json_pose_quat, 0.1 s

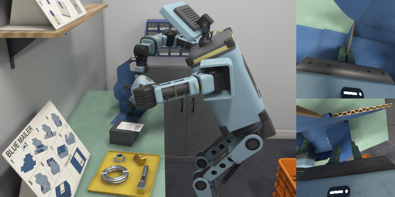R 491 -94 120, 0 -2 -100, -10 -99 2, 33. L 528 101 19, 51 -6 -86, -12 -99 0, 3. Base. Camera 63 1674 751, 20 -91 -37, -98 -21 0
{"right": {"position": [0.491, -0.094, 0.120], "rotation": [0.010, 0.999, -0.050, -0.001], "gripper": 0.033}, "left": {"position": [0.528, 0.101, 0.019], "rotation": [0.015, 0.962, -0.057, 0.265], "gripper": 0.003}, "base": [0.000, 0.000, 0.000]}

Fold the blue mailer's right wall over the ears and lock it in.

{"right": {"position": [0.493, -0.091, 0.103], "rotation": [0.009, 0.999, -0.050, 0.012], "gripper": 0.064}, "left": {"position": [0.529, 0.103, 0.008], "rotation": [0.015, 0.962, -0.059, 0.268], "gripper": 0.000}}
